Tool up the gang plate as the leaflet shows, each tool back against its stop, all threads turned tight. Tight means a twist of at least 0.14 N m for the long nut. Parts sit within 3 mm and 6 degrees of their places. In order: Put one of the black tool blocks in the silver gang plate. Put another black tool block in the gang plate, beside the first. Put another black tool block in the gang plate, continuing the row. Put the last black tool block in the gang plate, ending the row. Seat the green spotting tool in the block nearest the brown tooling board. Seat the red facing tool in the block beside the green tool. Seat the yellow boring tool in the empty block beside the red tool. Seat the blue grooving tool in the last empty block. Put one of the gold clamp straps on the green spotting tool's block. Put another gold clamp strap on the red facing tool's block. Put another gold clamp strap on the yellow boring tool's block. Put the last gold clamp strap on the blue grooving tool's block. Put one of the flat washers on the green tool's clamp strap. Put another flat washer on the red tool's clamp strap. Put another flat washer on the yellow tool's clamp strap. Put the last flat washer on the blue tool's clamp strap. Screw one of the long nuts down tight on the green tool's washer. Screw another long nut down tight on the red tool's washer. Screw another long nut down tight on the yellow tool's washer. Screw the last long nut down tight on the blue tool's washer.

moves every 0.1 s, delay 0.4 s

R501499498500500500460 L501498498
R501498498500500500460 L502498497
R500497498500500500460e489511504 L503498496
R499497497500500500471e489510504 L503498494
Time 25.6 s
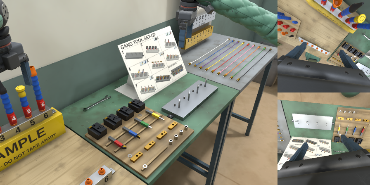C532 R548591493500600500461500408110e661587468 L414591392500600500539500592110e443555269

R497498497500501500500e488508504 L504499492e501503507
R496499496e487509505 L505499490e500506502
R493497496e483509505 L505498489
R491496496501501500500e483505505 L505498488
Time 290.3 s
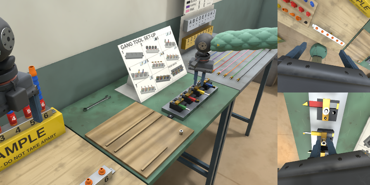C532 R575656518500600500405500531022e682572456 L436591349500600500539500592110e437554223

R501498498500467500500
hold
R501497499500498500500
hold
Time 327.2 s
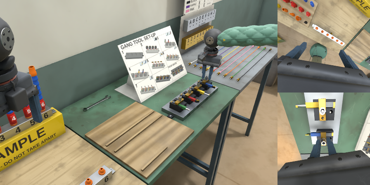C532 R588656534500600500408500540022e684570455 L436591349500600500539500592110e437554223

R501498499500480500500
hold
hold
R501498498500515500500
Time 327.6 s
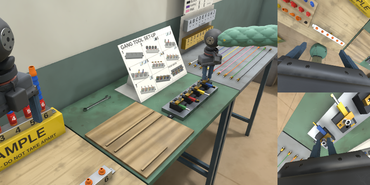C532 R589656534500600500408500461022e684571455 L436591349500600500539500592110e437555223

R501498498500537500500
R501498498500552500500
R501498498500556500500
R501498498500555500500e492506506
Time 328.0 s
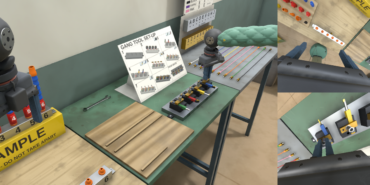C532 R589656534500600500416500445012e684571455 L436591349500600500539500592110e437554223

R501498498500556500500
R501498498500556500500
R501498498500556500500
R501498498500556500500e494507505
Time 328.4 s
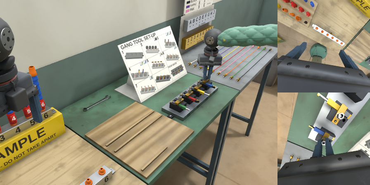C532 R589656534500600500400500507012e684570455 L436591349500600500539500592110e437554223

R501498498500556500500
R501498498500556500500
R501498498500556500500
R500498498500556500500
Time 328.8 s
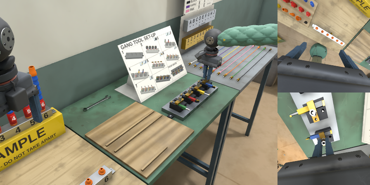C532 R589656534500600500437500578012e684569455 L436591349500600500539500592110e437554223

R500498498500556500500e493505505
R501498498500557500500
R501498498500556500500
R501498498500556500500e494507505
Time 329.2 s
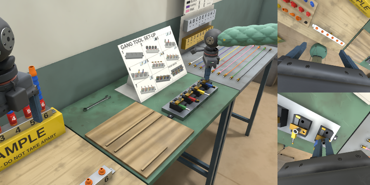C532 R589656534500600500514500599012e683568455 L436591349500600500539500592110e437554223

R501498498500555500500
R501498498500556500500
R501498498500555500500
R500498498500555500500
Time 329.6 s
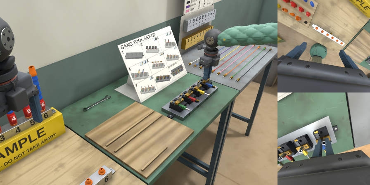C532 R589656534500600500583500556012e683567455 L436591349500600500539500592110e437554223

R501498498500555500500
R501498498500555500500e494507505
R501498498500552500500
R501498498500547500500
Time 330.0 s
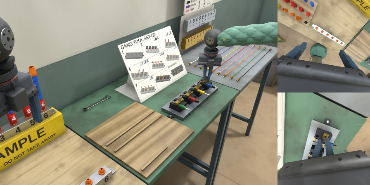C532 R589656534500600500598500478012e683566455 L436591349500600500539500592110e437554223

R501498498500540500500
R501498498500531500500
R501498498500524500500
R501498498500520500500
